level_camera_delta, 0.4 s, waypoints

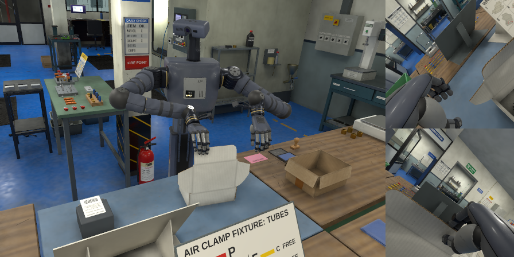R 88 586 1075, 18 81 -55, 27 -58 -77, 0, tips 15 39 125, 21 52 126, 4 53 125, -12 54 122, -28 57 110. L 316 588 1156, 1 100 -7, -15 7 99, 46, tips 15 -17 125, 21 -77 125, 3 -78 125, -12 -78 121, -28 -80 109. Base. Camera 851, 3 41 91, 100 -6 0

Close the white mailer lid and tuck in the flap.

R495522515470500489500t501515495i499492497m500498499r501496499l501497499 L468503475503491500499t500499500i500500500m501501500r500502500l500500500 B500500500
